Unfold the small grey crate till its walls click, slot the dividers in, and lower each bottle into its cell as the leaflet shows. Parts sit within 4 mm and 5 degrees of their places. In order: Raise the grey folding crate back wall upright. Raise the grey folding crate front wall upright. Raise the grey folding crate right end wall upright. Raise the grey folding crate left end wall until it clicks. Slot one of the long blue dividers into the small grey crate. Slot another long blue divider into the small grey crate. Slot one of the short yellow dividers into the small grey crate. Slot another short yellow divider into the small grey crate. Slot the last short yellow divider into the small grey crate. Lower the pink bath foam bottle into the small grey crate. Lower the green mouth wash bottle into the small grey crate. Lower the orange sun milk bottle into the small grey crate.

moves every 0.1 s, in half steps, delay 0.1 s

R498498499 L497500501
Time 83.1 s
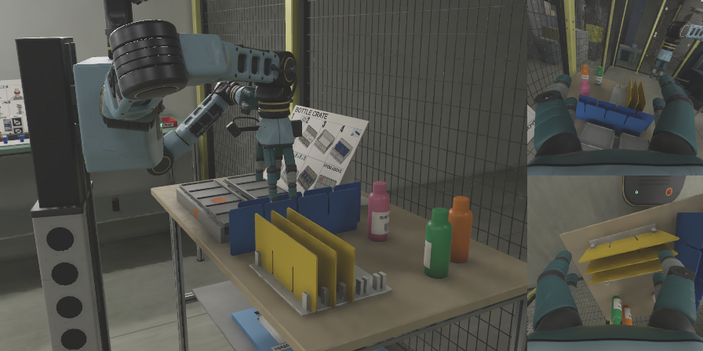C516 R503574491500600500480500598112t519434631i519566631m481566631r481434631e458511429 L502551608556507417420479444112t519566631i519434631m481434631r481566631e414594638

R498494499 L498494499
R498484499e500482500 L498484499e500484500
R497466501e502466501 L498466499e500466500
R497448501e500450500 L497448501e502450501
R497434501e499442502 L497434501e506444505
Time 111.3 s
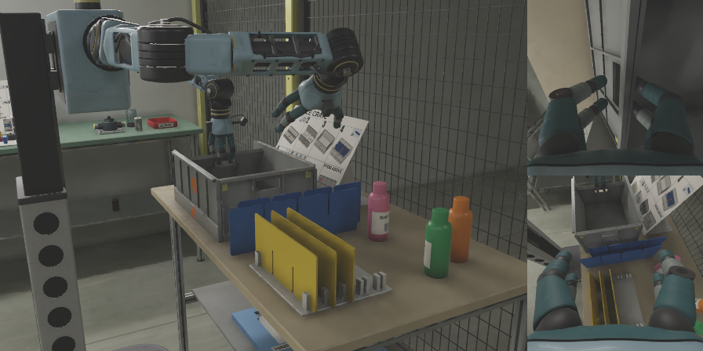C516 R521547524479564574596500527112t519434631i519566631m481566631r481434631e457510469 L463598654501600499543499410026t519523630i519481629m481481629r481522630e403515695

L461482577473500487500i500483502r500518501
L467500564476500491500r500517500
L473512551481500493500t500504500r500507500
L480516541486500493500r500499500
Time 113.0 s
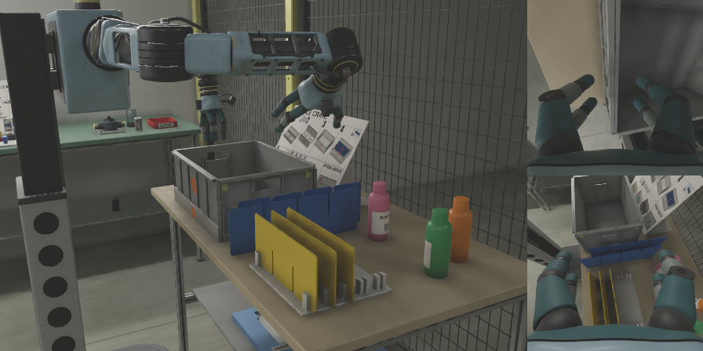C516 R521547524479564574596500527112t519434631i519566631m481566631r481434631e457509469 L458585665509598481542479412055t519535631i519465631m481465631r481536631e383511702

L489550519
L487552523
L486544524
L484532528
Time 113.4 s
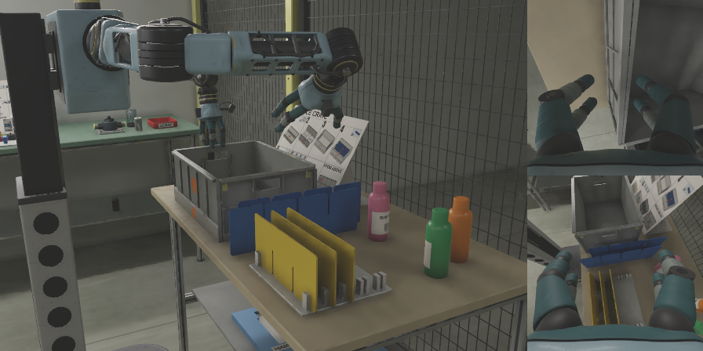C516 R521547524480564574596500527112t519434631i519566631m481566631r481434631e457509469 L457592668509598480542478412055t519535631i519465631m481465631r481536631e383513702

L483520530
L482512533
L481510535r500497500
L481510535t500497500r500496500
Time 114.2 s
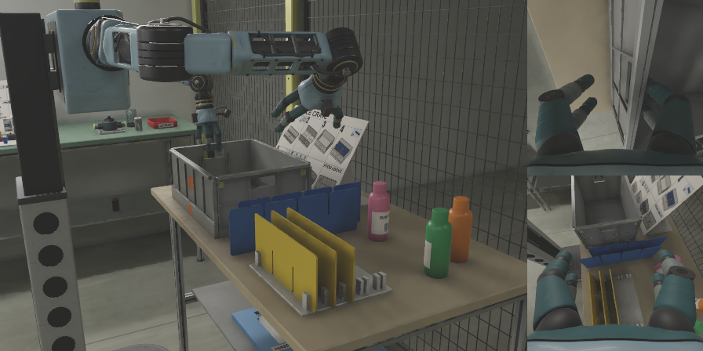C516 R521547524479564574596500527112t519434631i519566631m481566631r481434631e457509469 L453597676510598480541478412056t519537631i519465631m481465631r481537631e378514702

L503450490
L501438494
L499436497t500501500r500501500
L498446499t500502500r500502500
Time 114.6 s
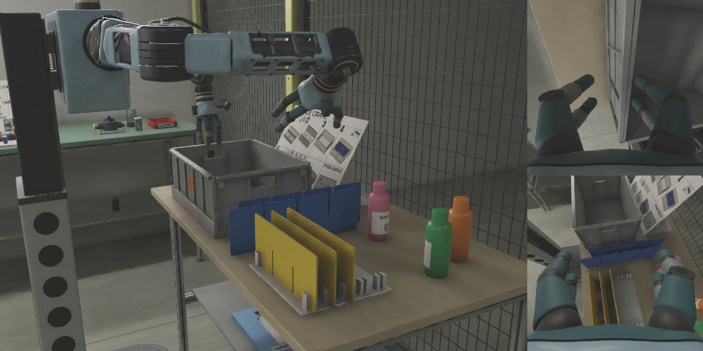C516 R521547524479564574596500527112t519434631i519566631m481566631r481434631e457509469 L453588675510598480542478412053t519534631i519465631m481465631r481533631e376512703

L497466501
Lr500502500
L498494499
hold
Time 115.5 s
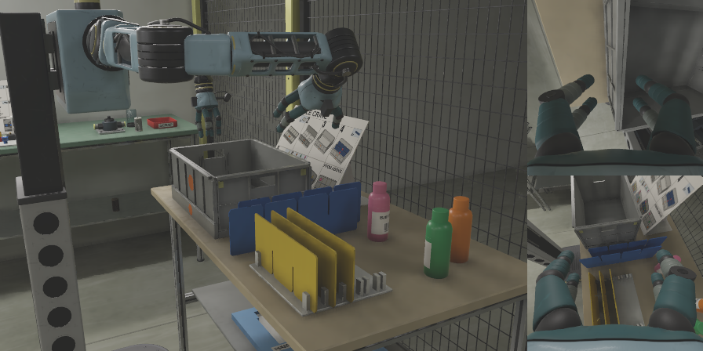C516 R521548524480565574597500525097t519444632i519557632m481557632r481443632e456512469 L453583676510598480542478412055t519535631i519465631m481465631r481535631e374510703

R491520522497532501500t500510499i500490499m500490499r500510499 L460466565
R491524527496540500500t500512500i500489500m500489500r500511500 L450458580
R490528531496544500500t500513500i500488500m500488500r500512500 L445454591
R489528532496546500500t500513500i500488500m500488500r500512500 L441452598
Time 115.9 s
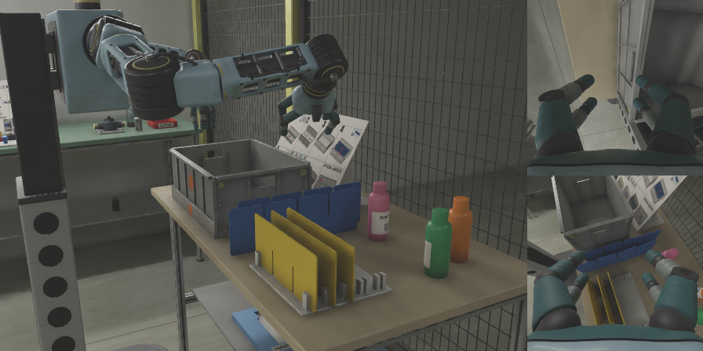C516 R520552529495566575600501505071t519458631i519545631m481545631r481455631e450526468 L446576688510597480541478412055t519535631i519465631m481465631r481536631e365509703

R490530535496546500500t500512500i500488500m500488500r500512500 L440450602499500502500
R490532535495548502500t500512500i500488500m500488500r500512500 L441452598
R492532536495548502500t500512500i500488500m500488500r500512500 L445454591
R490532535496548500500t500512500i500488500m500488500r500512500 L451462579
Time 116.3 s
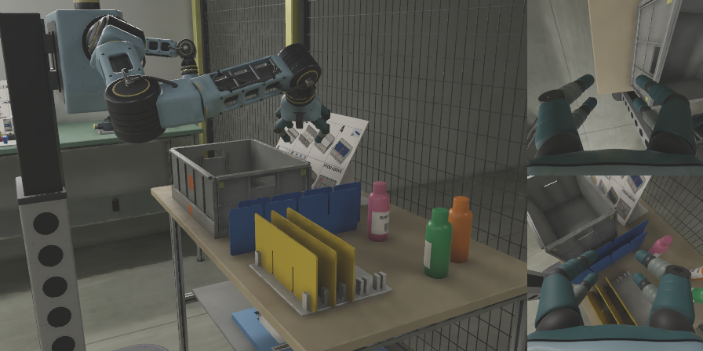C516 R520558534515569571597502478042t519473631i519531631m481531631r481469631e441534468 L436568705510597479542477412055t519535631i519465631m481465631r481536631e356507701

R492530534496546500500t500511500i500488500m500488500r500512500 L461468563
R491530533496546500500t500505500i500489500m500489500r500511500 L472478544
R490530535496546500500t500503500i500494500m500494500r500506500 L484486523
R491532538495548502500i500499500m500499500r500501500
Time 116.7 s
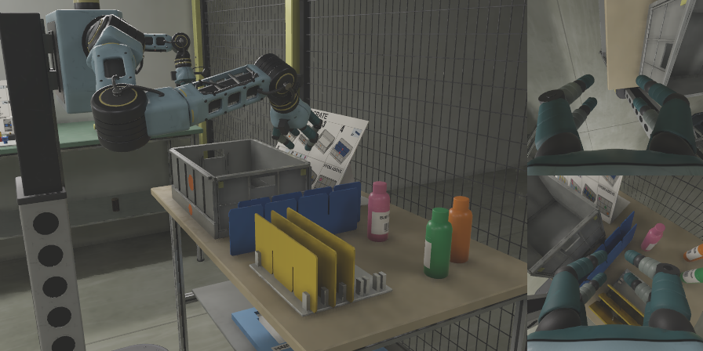C516 R519563540533571562588501452020t519483631i519519631m481519631r481482631e436536467 L431564713510597479542477412055t519535631i519465631m481465631r481536631e353507701

R491532538494546504500t500506498i500493497m500493497r500507497
R492534539492546507500t500501500i500499500m500499500r500501500
R492534539490542511500t500504499i500492498m500492498r500508498
R492534540486540515500t500507498i500488496m500488496r500512496e574448503
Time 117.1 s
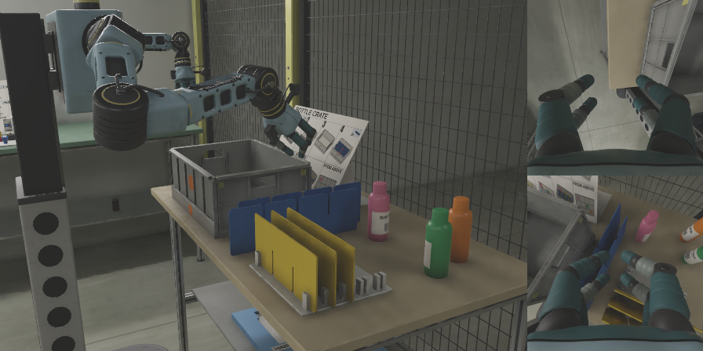C516 R518569547545575548573501431013t519486630i519515630m481515630r481485630e439535467 L431564714509597480542478412055t519535631i519465631m481465631r481536631e353507701

R493536541483536521500t500498501i500501501m500501501r500499501e599426510
R494536530479532525500e601434520
R499534520477528529500e585490541
R500530518478524532500e564550560
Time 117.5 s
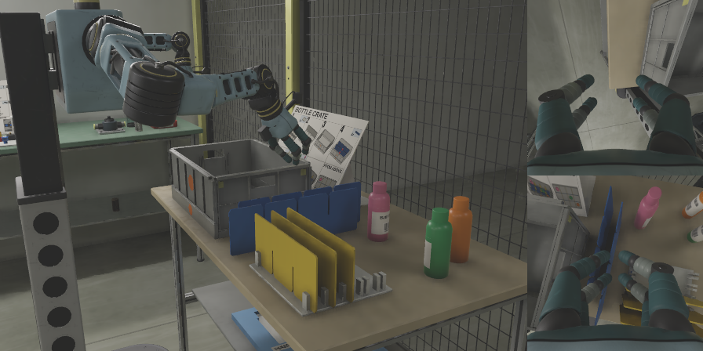C516 R517576552542586531558501418013t519485631i519514631m481514631r481486631e454526470 L431564714509597480542478412055t519535631i519465631m481465631r481536631e353507701

R498530523479520534500
R495530529478516536500
R496528531479514534500
R498524528479514530500
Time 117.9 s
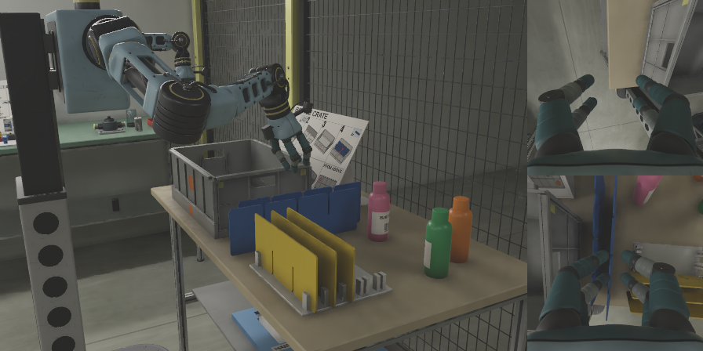C516 R517581556526595516548502412015t519484631i519516631m481516631r481485631e463539483 L431564714509597480542478412055t519535631i519465631m481465631r481536631e353507701

R496520522483512525500
R496514513487508518500
R497508507
hold
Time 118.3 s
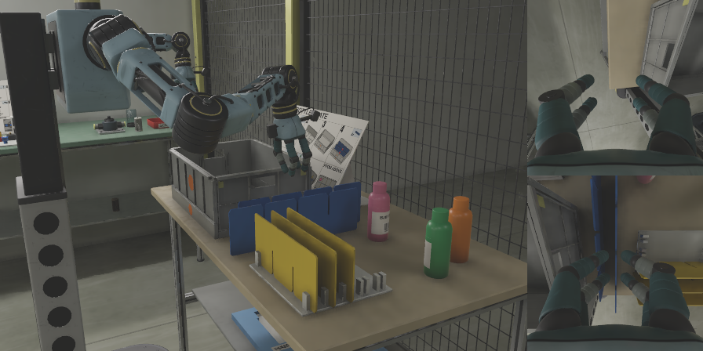C516 R517584559515599507543500410015t519484631i519516631m481516631r481484631e467544492 L431564714509597480542478412055t519535631i519465631m481465631r481536631e353507701

hold
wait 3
R497498496 L501500498
hold
hold
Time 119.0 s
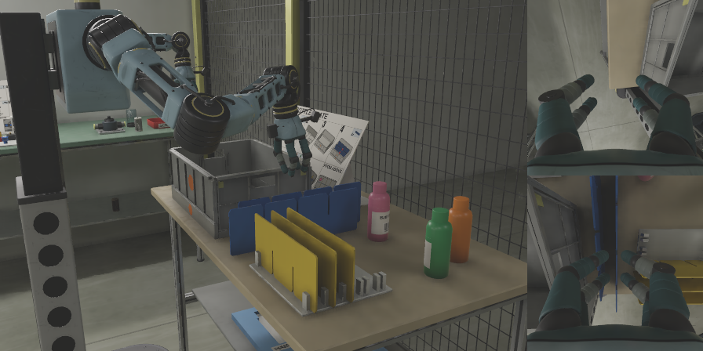C516 R517584559514599506543499410015t519484631i519516631m481516631r481484631e468544492 L431564714509597480542478412055t519535631i519465631m481465631r481536631e353507701

L499498497
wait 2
R501520498 L499498497
R504542497502502501500
R504562497
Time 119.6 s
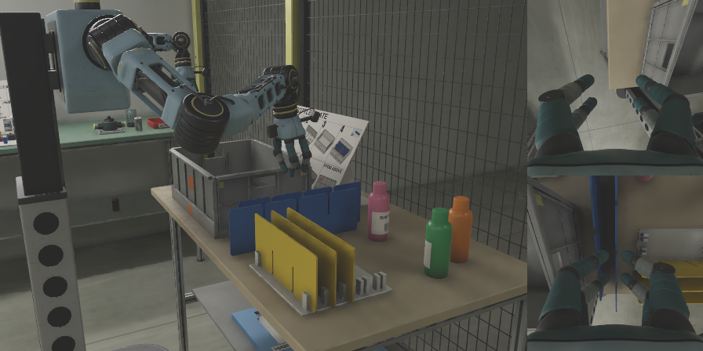C516 R517586559514599506543500410015t519484631i519516631m481516631r481484631e467544492 L431564714509597480542478412055t519535631i519465631m481465631r481536631e353507701

R504566497
R501568498500500500500
R501566498
R498562499
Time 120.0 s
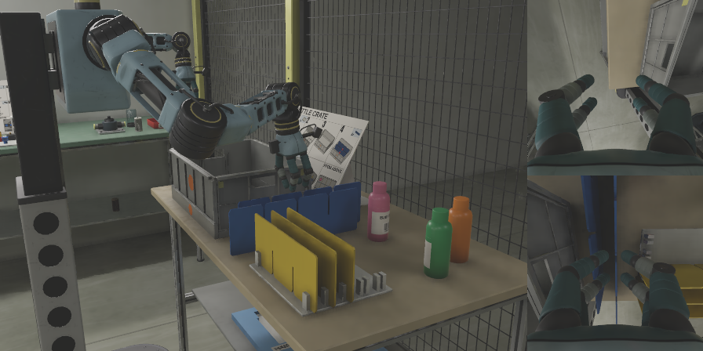C516 R517597559514599507542500409015t519484631i519516631m481516631r481484631e465548493 L431564714509597480542478412055t519535631i519465631m481465631r481536631e353507701

R499554497
R499536497
hold
R498506499
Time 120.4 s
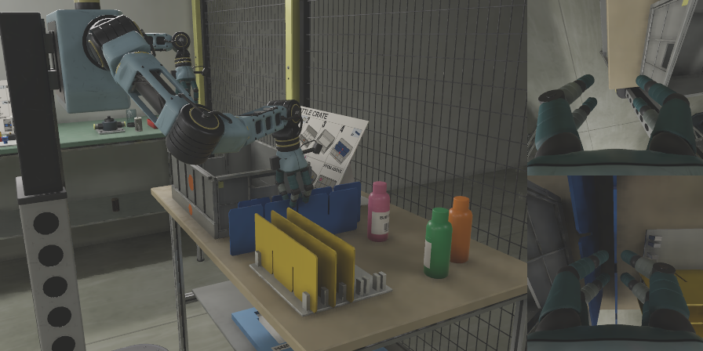C516 R518605559514599506542500409015t519484631i519516631m481516631r481484631e464549494 L431564714509597480542478412055t519535631i519465631m481465631r481536631e353507701

hold
hold
hold
Rt500506500i500495500m500495500r500505500
hold
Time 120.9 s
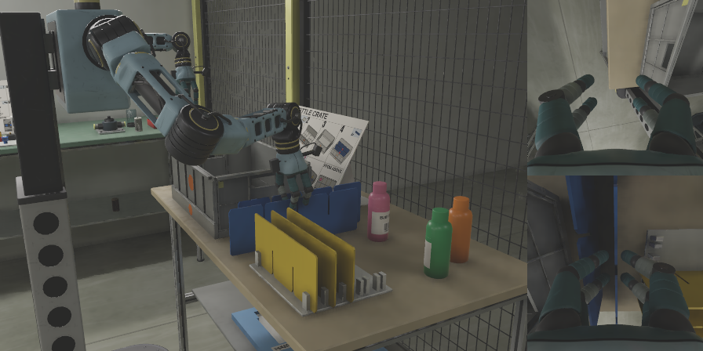C516 R517606559514599507542500409015t519484631i519515631m481515631r481485631e464550494 L431564714509597480542478412055t519535631i519465631m481465631r481536631e353507701

Rt500506500i500495500m500495500r500505500
Rt500506500i500495500m500495500r500505500
Rt500506500i500495500m500495500r500505500
Rt500503500i500495500m500495500r500505500
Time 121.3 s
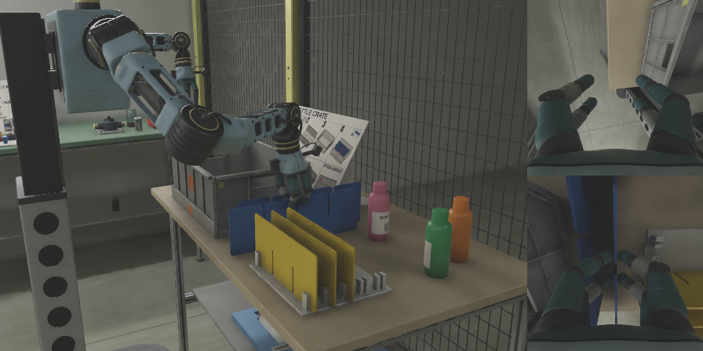C516 R517606559514599507542500409001t519492632i519510631m481510631r481491631e464550494 L431564714509597480542478412055t519535631i519465631m481465631r481536631e353507701

R499488497t500505497i500493497m500493497r500506497
R499468497t500514492i500480489m500480489r500518490
R499438497t500521487i500470480m500470480r500529481
R498410499t500522486i500468477m500468478r500531478
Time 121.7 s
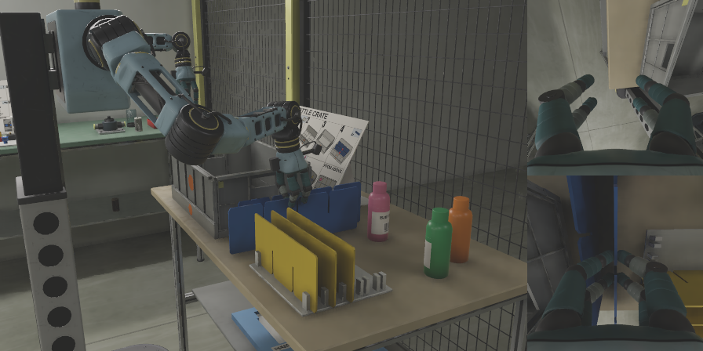C516 R518603559514599507542500409000t519494631i519508631m481507631r481493631e464549494 L431564714509597480542478412055t519535631i519465631m481465631r481536631e353507701

R500388500e525468494
R499374502500498500500r500530479
R497368505500496500500t500521487
R492366512499490502500
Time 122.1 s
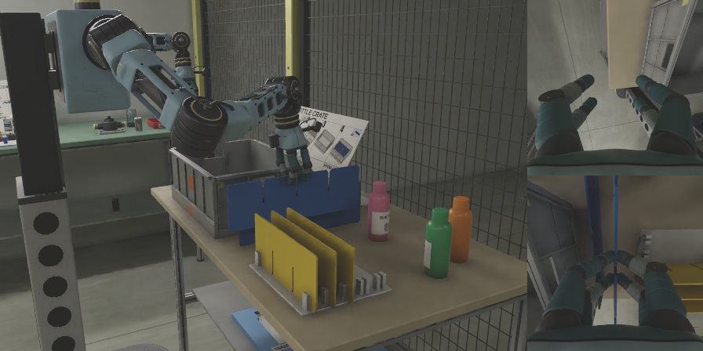C516 R517585559514599507543500410000t519495630i519507631m481507631r481494630e468543493 L431564714509597480542478412055t519535631i519465631m481465631r481536631e353507701

R485370526499482502500e547454523
R479380543499472502500e554440526
R474402559500464500500e553434528
R470428568502456501500e546442533
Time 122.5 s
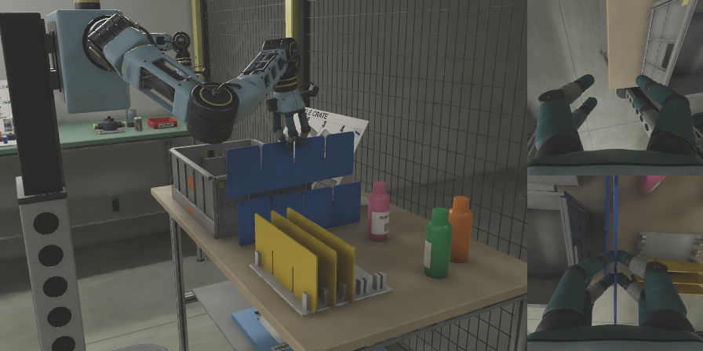C516 R515564565513599508553500415000t519495630i519507631m481507631r481494630e476535497 L431564714509597480542478412055t519535631i519465631m481465631r481536631e353507701

R468456571502454501500e537460538
R467476573502452501500e531476546
R467490573502452501500e528480547
R467496573502452501500e525484550
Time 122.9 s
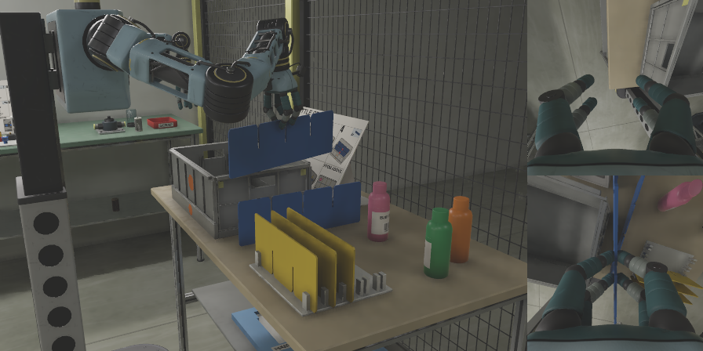C516 R510557577511599511573500431000t519495630i519507631m481507631r481494630e482529504 L431564714509597480542478412055t519535631i519465631m481465631r481536631e353507701

R465498572502452501500
R465498572500454500500
R467498573500454500500
R467498573502454501500
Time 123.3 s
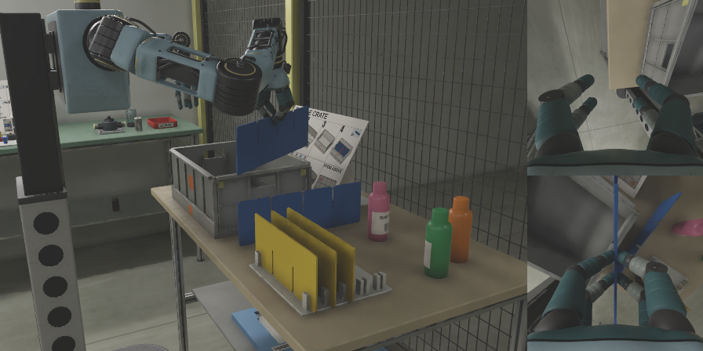C516 R505557588507599513587500451000t519495630i519507631m481507631r481494630e485528510 L431564714509597480542478412055t519535631i519465631m481465631r481536631e353507701

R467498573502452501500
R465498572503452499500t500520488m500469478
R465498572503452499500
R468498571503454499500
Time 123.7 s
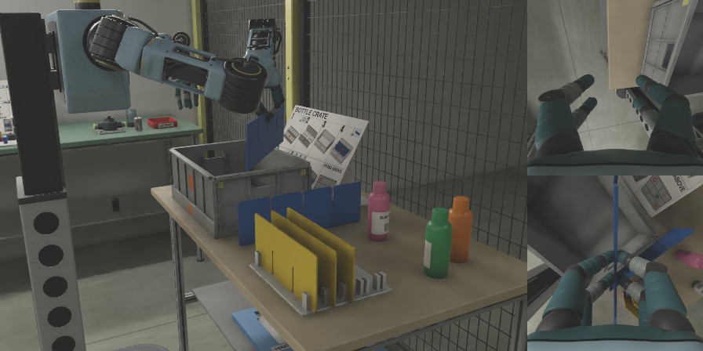C516 R499557602503599515598500480000t519495630i519507631m481507631r481494630e487529524 L431564714509597480542478412055t519535631i519465631m481465631r481536631e353507701

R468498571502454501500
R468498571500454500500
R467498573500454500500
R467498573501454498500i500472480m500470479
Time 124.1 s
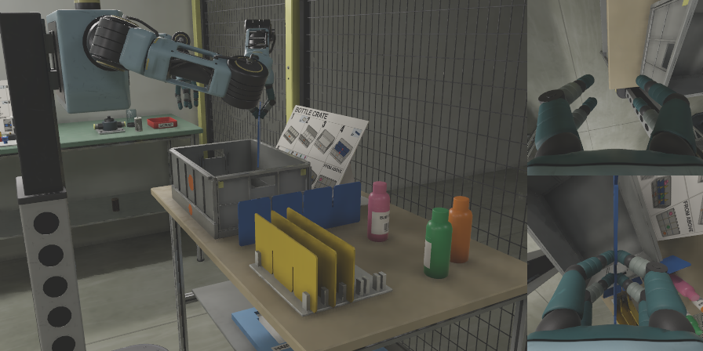C516 R494557614498599515600501507000t519497629i519504629m481504629r481496629e487528536 L431564714509597480542478412055t519535631i519465631m481465631r481536631e353507701

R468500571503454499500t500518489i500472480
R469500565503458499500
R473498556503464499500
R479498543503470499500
